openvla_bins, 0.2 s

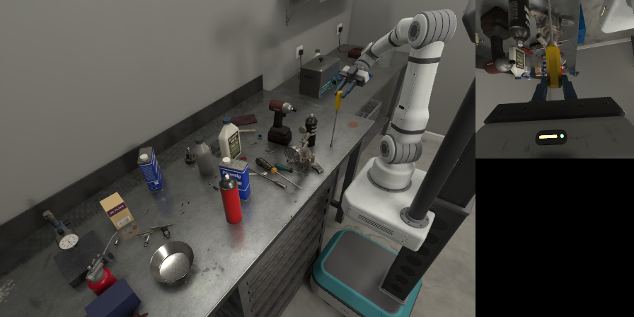R 448 -282 1145, -61 79 1, 60 47 -65, 28. Base. Camera 853, -10 -76 -64

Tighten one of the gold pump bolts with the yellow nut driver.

128 129 130 128 128 128 60 128 128 128
